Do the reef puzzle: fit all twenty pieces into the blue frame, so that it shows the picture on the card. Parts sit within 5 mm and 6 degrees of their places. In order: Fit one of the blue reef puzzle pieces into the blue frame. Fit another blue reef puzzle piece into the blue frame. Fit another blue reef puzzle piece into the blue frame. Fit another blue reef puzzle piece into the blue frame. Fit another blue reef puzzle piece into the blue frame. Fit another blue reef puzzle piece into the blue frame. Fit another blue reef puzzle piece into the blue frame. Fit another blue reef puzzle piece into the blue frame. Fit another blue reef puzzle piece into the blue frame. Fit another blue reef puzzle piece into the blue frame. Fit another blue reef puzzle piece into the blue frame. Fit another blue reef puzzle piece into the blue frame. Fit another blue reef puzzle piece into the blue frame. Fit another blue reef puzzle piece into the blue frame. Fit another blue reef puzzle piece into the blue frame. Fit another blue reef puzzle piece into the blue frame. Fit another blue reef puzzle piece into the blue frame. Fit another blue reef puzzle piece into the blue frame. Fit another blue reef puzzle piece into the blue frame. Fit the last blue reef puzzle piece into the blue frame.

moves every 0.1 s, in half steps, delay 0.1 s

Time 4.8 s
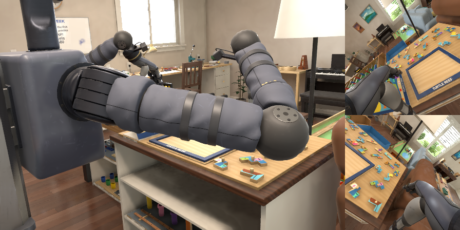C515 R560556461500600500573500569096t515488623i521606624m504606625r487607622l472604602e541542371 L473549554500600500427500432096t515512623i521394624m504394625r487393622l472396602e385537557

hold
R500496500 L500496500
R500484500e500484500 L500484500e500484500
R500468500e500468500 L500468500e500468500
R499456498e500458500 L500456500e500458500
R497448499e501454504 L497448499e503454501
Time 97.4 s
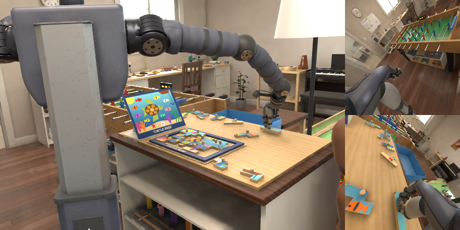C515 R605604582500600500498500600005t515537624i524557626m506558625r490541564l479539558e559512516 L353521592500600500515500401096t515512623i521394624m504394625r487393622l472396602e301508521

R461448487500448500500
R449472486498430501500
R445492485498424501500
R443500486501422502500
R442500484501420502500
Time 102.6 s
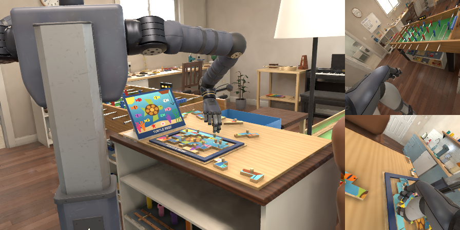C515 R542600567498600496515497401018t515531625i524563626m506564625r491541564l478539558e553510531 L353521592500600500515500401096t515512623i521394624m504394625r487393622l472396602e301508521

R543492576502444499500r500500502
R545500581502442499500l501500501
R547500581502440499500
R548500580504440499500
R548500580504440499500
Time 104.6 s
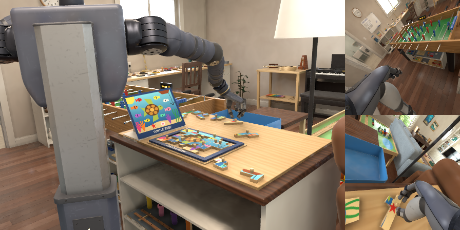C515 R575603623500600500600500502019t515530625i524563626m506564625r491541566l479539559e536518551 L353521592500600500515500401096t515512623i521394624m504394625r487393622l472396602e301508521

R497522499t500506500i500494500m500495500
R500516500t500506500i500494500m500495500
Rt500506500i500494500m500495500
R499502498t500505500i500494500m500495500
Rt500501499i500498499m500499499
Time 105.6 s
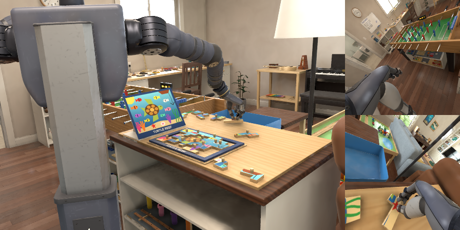C515 R575603623500600500600500502005t515537625i524556626m506557625r490541564l479539558e535519552 L353521592500600500515500401096t515512623i521394624m504394625r487393622l472396602e301508521

R442450445500516500500
R425472428500520500500
R416492423501522502500
R413500420499524503500
R413502420498524501500
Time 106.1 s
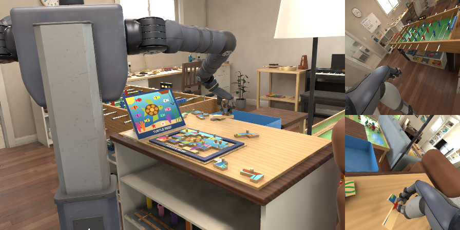C515 R555594605500600501599500483005t515537625i524556626m506558625r490541563l479539557e548508540 L353521592500600500515500401096t515512623i521394624m504394625r487393622l472396602e301508521

R413502420498524501500
R413502420498524501500
R413502420498524501500
R413502420498524501500
R413502420499524503500e496502506
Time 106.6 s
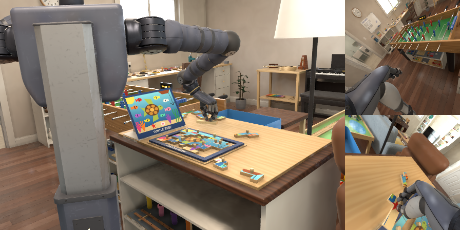C515 R534595585501600501593499464005t515537625i524556626m506558625r490541563l479539557e550508537 L353521592500600500515500401096t515512623i521394624m504394625r487393622l472396602e301508521

R413502420499524503500
R411500421498526501500t499503499
R412502418496526501500
R412502418498524501500
R413504420498524501500
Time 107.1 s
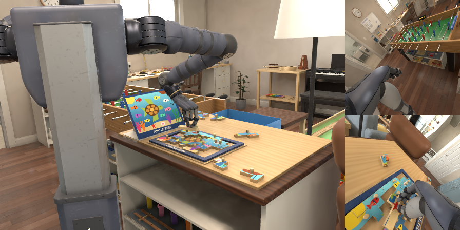C515 R508594562501600500582500443005t514537625i524556626m506558625r490541563l479539557e547512541 L353521592500600500515500401096t515512623i521394624m504394625r487393622l472396602e301508521

R420508426498522501500
R430514437499520503500
R454526460499512503500
R480536482498506501500
R494528496
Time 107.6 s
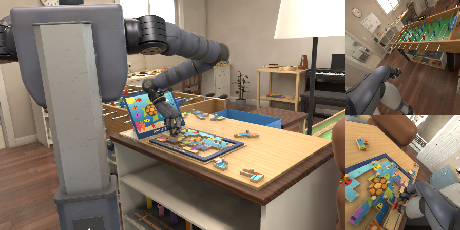C515 R494600548500600500573500432005t514537625i524556626m506558625r490541563l479539557e541520546 L353521592500600500515500401096t515512623i521394624m504394625r487393622l472396602e301508521

R499510498
hold
hold
R500500500
R500504500500502500500t501503499
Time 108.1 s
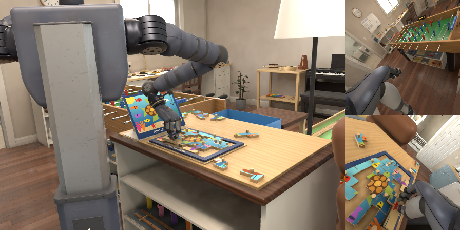C515 R493601548500600500573500431005t514537625i524556626m506558625r490541563l479539557e540520546 L353521592500600500515500401096t515512623i521394624m504394625r487393622l472396602e301508521

R502508499499504498500
R502510499
R500510500
R500510500e496498506
R500510500
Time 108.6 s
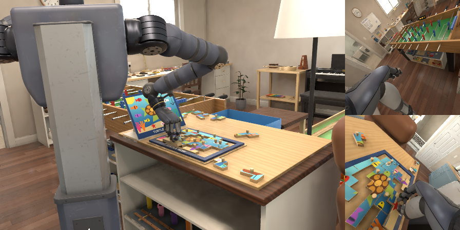C515 R494603548501600499572499430005t515537624i524556626m506558625r490541563l479539557e540521546 L353521592500600500515500401096t515512623i521394624m504394625r487393622l472396602e301508521

R500510500
R500510500
R500510500
R498508501500502500500
hold
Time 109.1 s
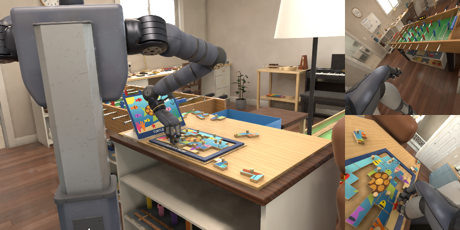C515 R494606548501600499571499430005t515537624i524556626m506558625r490541563l479539557e539522547 L353521592500600500515500401096t515512623i521394624m504394625r487393622l472396602e301508521

hold
R500500500
hold
Rt501502499
Rt500501500i500499500m500499500
R500498500t500499500i500501500m500501500
Rt500498500i500502500m500502500
R500494500t500497500i500504500m500504500
R500484500t500496500i500505500m500505500
R500472500t500495500i500506500r500500501l500500501
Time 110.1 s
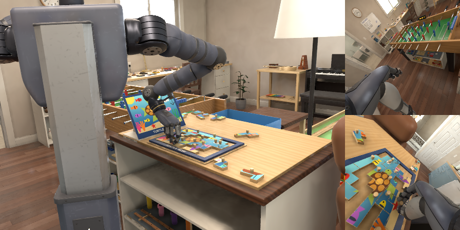C515 R494605548501600499571499430011t514534624i524559626m506561626r490541563l479539557e539521547 L353521592500600500515500401096t515512623i521394624m504394625r487393622l472396602e301508521

R499452498r500500502l500500502
R499432498
R498414494
R495402493t501500500i500500499r500500501
R493398492501500502500e512452497
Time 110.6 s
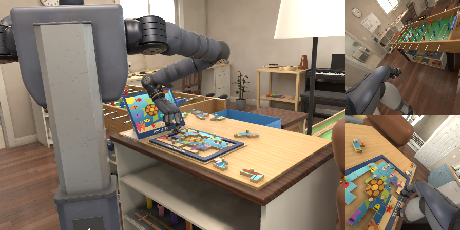C515 R493588548501600499571499430019t514530624i524564626m506564626r490541565l478539559e543514545 L353521592500600500515500401096t515512623i521394624m504394625r487393622l472396602e301508521

R493396492e509430505
R492398490e505424507
R492404490e500424506 Le500496500
R492418490e497430503
R494434491e496440501
